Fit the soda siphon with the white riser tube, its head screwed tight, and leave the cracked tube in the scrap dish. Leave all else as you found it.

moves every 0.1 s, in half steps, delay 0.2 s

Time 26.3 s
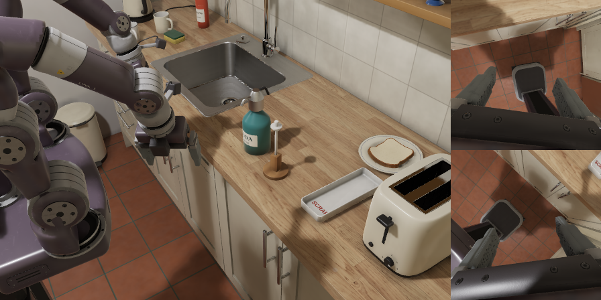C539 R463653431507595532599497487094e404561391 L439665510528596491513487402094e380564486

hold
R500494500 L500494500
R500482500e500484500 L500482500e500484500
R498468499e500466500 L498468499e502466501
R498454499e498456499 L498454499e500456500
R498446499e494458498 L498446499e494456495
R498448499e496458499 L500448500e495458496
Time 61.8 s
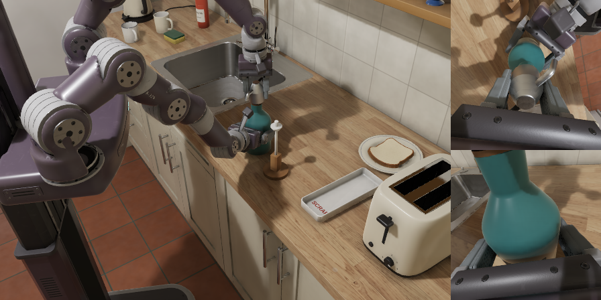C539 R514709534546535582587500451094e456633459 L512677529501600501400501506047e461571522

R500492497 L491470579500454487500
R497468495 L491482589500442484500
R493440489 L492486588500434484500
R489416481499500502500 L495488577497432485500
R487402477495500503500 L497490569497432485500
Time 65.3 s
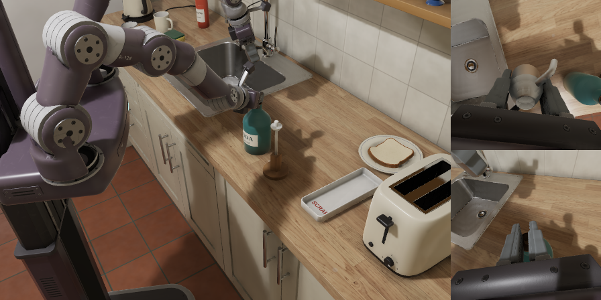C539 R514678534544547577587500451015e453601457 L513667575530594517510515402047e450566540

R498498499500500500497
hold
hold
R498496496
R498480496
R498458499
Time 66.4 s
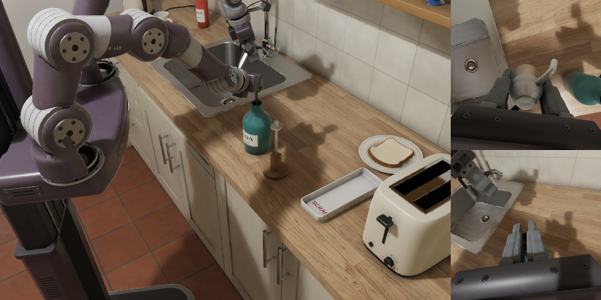C539 R514662534544547577587500451011e451591455 L513667575530594517510515402047e450566540

R500388500
R498404499
R501430496500498497500
R508476481490488487500
R515520461477476474500
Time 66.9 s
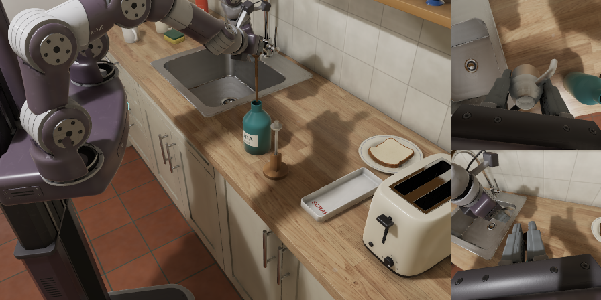C539 R514634534543547577587500451011e446571450 L513667575530594517510515402047e450566540

R524548447469468465500
R528558438464462459500
R529560434461458456500
R528558433461456456500
R528558433459456458500
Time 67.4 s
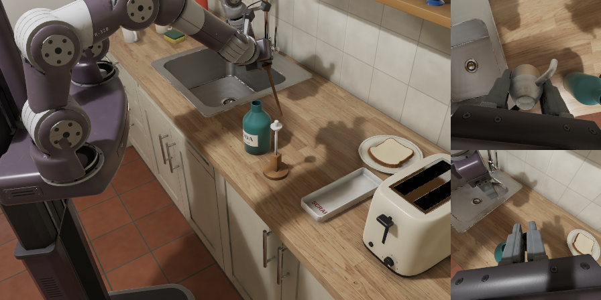C539 R520643523538555574591465479011e450571447 L513667575530594517510515402047e450566540

R528556433459456458500
R530556432459456458500
R532556431460456461500
R532554431459456462500
R532554431459454462500
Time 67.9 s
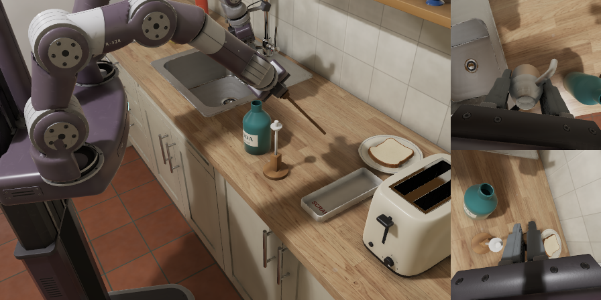C539 R528659505534567566568434532011e458577443 L513667575530594517510515402047e450566540

R532556431459452465500
R530556430458452467500
R531558428456452468500
R531560428456452468500
R534564428457452471500
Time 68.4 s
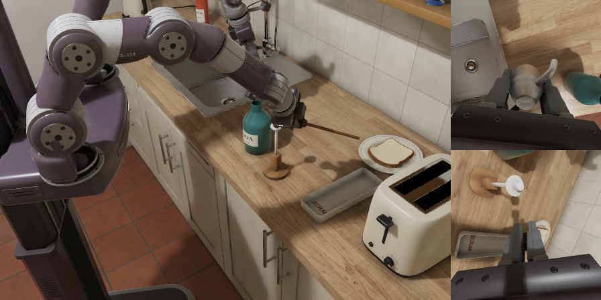C539 R537674488532579552522441577011e466585439 L513667575530594517510515402047e450566540

R534568428454450474500
R533572426452450477500
R533574426453450478500
R531568435460456483500
R524556447467464487500
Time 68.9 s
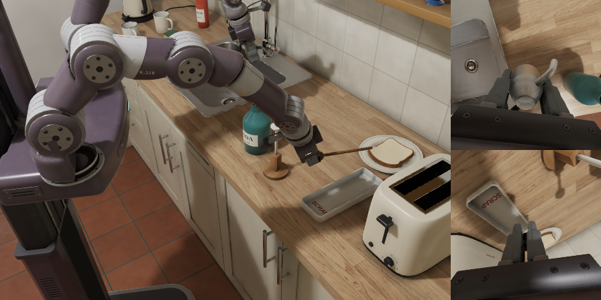C539 R547693469532589531471478593011e475596436 L513667575530594517510515402047e450566540

R513532467479478491500
hold
hold
hold
hold
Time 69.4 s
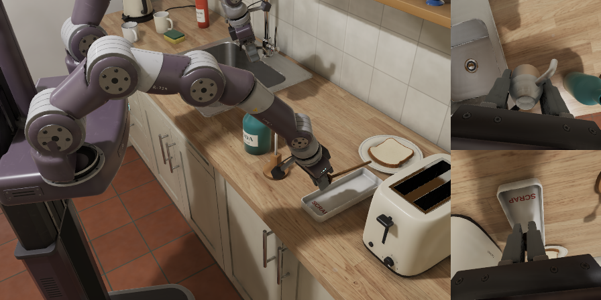C539 R551703459534592520449500586011e479606435 L513667575530594517510515402047e450566540

hold
R500524497
R500550497
R500570497500500497500
R502570497500498497500
R501558498
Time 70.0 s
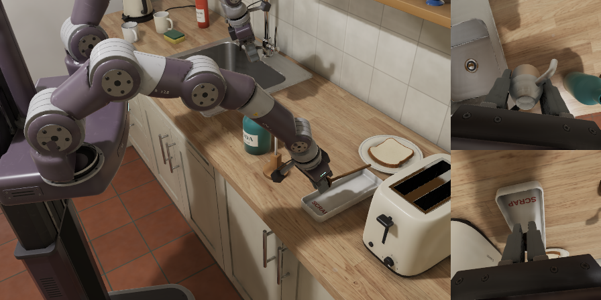C539 R552708460534592520450500586011e480610435 L513667575530594517510515402047e450566540

R498542499
R497528498
R497520498
hold
R497502498
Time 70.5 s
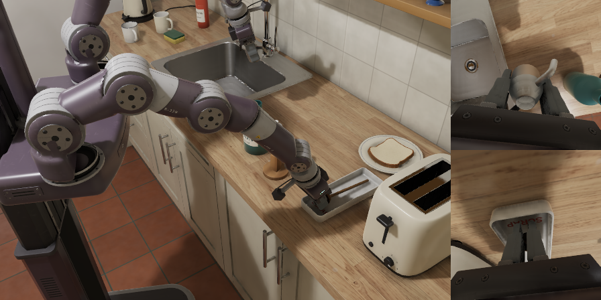C539 R552722459534592520449500586011e481623435 L513667575530594517510515402047e450566540

R497498498
hold
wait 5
R497498498500500500519
hold
hold
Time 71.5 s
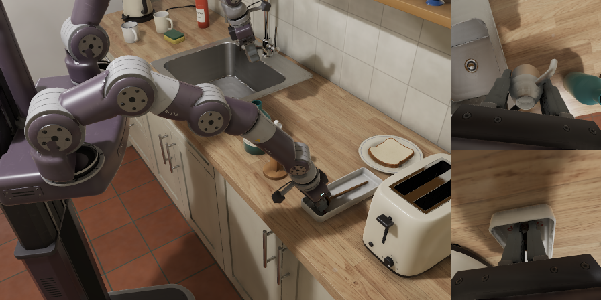C539 R552724459535592520449500586011e481625435 L513667575530594517510515402047e450566540

hold
R496480499
R496450499
R495422509
R491406524
R485400542503498500500
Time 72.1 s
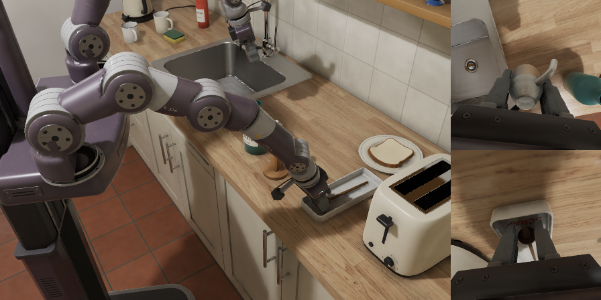C539 R552719459535592520449501586030e481620435 L513667575530594517510515402047e450566540

R482400555
R479404565502498501503
R478404567500498500500
R475406567
R471408569501498498500
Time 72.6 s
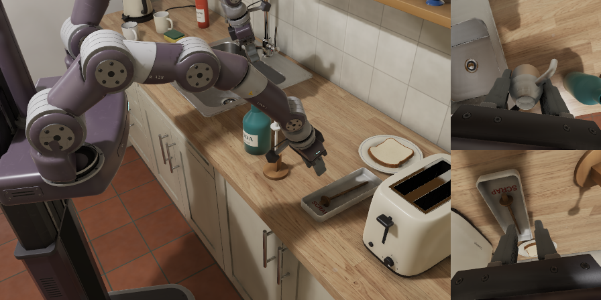C539 R549695471535591521448500586031e476599441 L513667575530594517510515402047e450566540

R464412571503496500500
R457418571503496500500
R442432567501496498505
R424454557502494497500
R416484536502494497500
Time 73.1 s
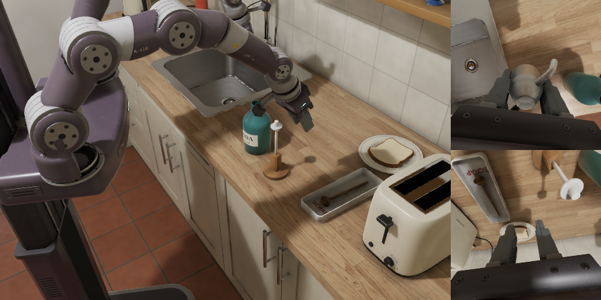C539 R541672490536591523447500585033e468583448 L513667575530594517510515402047e450566540

R420512511502494497500
R441524494
R471514492501498498500
R492504497500498500503
hold
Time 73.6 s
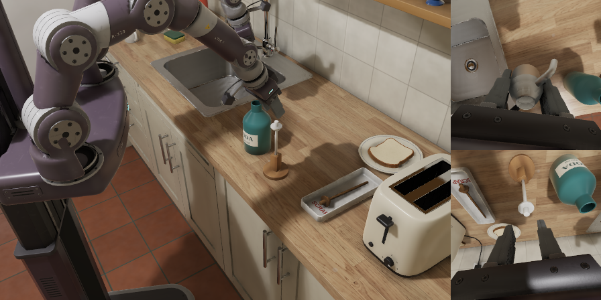C539 R522669498538589526443500582038e456575451 L513667575530594517510515402047e450566540

R498498499
hold
hold
hold
hold
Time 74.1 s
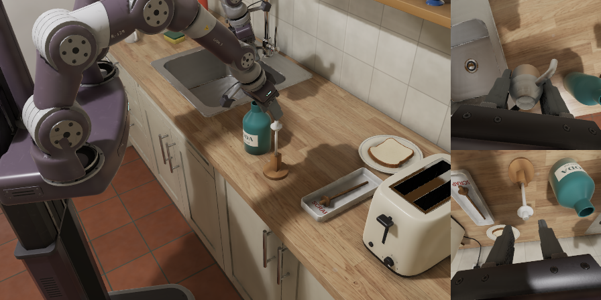C539 R522670498537589526442500582041e456575451 L513667575530594517510515402047e450566540

hold
hold
R503512502500500500495
R508524506
R511530506501500498495
R511532506
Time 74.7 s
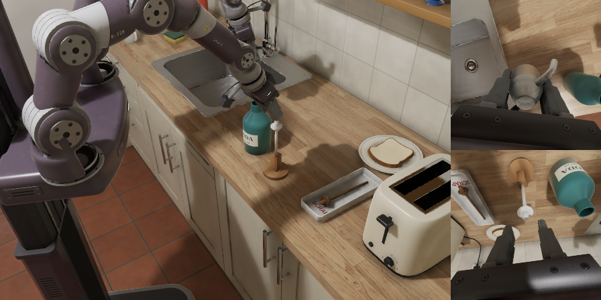C539 R522671498537589526442500582036e457576451 L513667575530594517510515402047e450566540

R509532507500500500495
R509528507
R505516504
hold
hold
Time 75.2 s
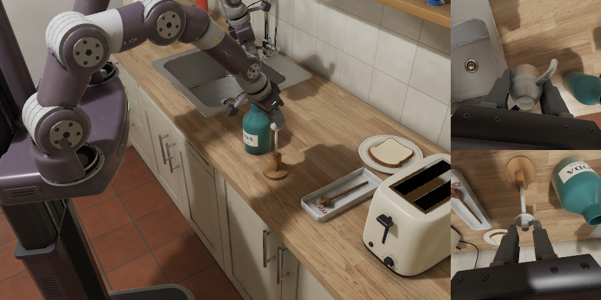C539 R525680500537589526442500582026e461583455 L513667575530594517510515402047e450566540

R497496498501500498495
hold
R500498497500500500495
hold
R497498498500500500495
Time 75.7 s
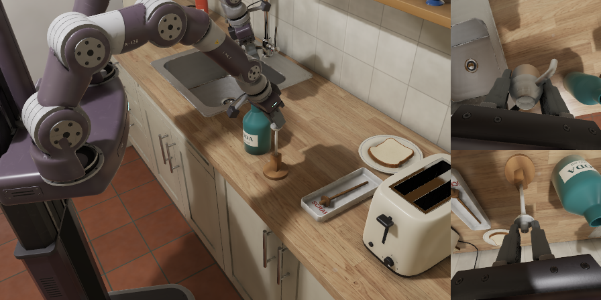C539 R526680501538589526442500582021e461584455 L513667575530594517510515402047e450566540

R497498498
R497496498500500500497
R498486496
R497472498500500500497
R498448499
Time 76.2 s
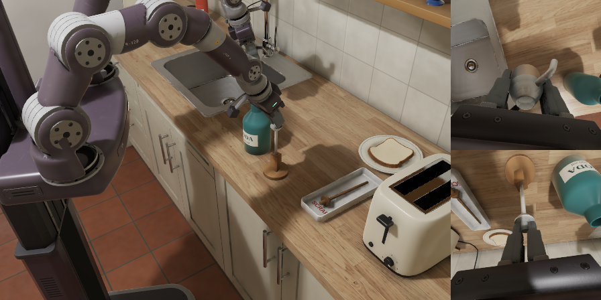C539 R526680501537589526442500582012e461584455 L513667575530594517510515402047e450566540

R498428499
R500414497
R497412500
R493422512500498500500
R486434527501496498500
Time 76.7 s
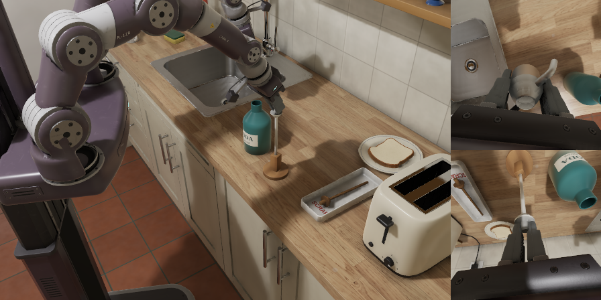C539 R526666501537589526442500582011e458575452 L513667575530594517510515402047e450566540

R481434541501492498500
R478426551500490500500
R475424557500490500500
R474428561500488500500
R470440568500486500500
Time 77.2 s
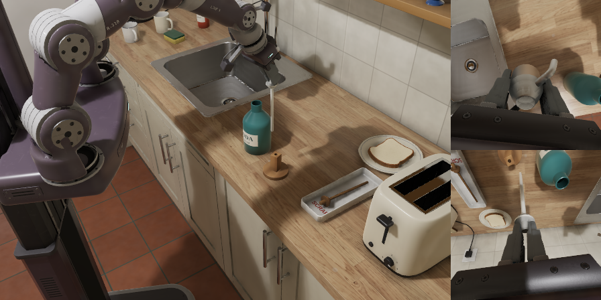C539 R522647509537589528438501579011e452567453 L513667575530594517510515402047e450566540

R469452572502484501500
R471474569502484501500
R476494560502484501500
R483502535500490500500
hold
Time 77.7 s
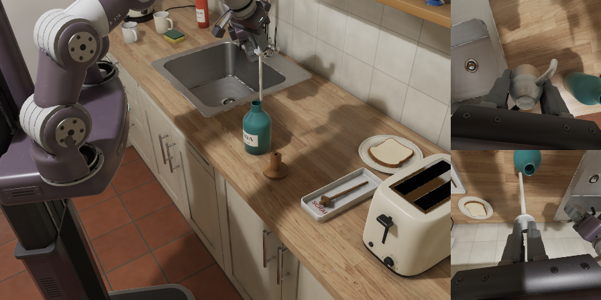C539 R515633527532589532429500570011e450567460 L513667575530594517510515402047e450566540

hold
hold
hold
R498498499
R498498499
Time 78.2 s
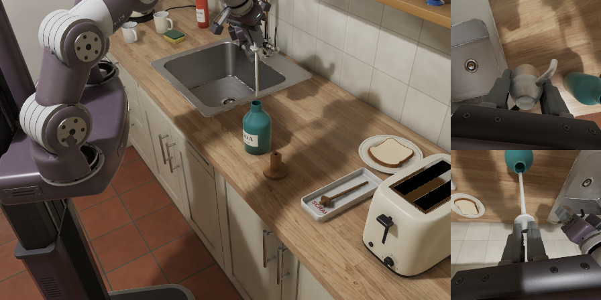C539 R513634532531589533426500567011e450568462 L513667575530594517510515402047e450566540

R498498496
hold
hold
hold
R492506497
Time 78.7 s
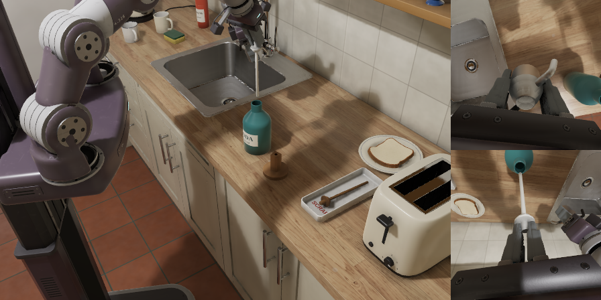C539 R513634532531589533426500567011e450568462 L513667575530594517510515402047e450566540

R490518497
R492540497
R495562496
R497586495e511542511 Le502500501
R497598495
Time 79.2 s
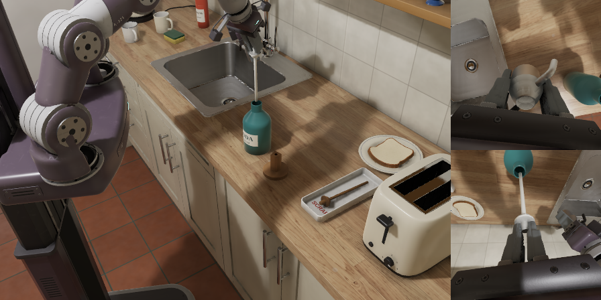C539 R512640532531589533426500567011e450569462 L513667575530594517510515402047e450566540

R498604496
R497600498
R495584496
R495564496
R497542498
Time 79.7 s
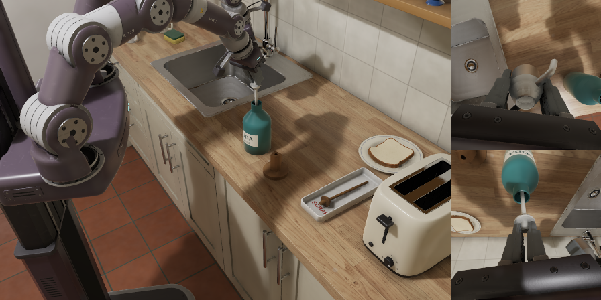C539 R512666532531589533426500567011e453581466 L513667575530594517510515402047e450566540

R497528498
R497512498
R498502496
hold
hold
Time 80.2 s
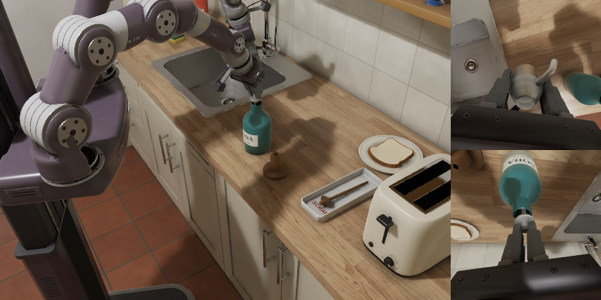C539 R512675532531589533426500567011e455588468 L513667575530594517510515402047e450566540

R500506497
R502514497
R502516497
R500512497
R497510498
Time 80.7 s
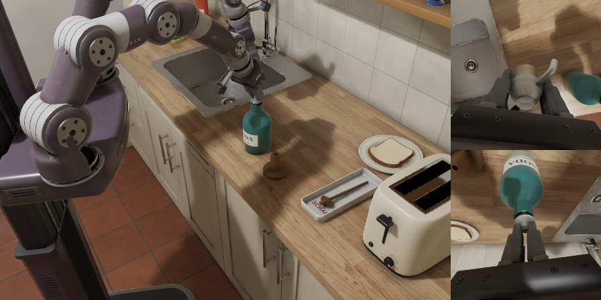C539 R513678532531589533426500567011e456589468 L513667575530594517510515402047e450566540

hold
R497500498
hold
hold
R497498498502500501529
hold
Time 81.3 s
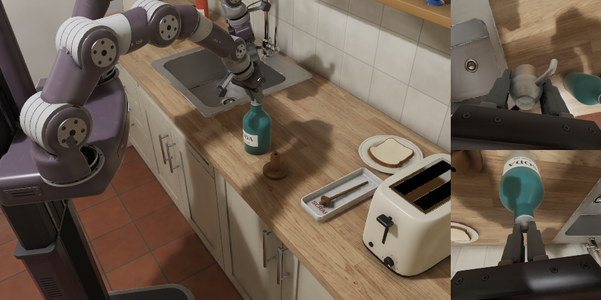C539 R513680532531589533426500567011e456590469 L513667575530594517510515402047e450566540

hold
hold
R495486491502502501530
R488466480503506505500
R486464469510518516504
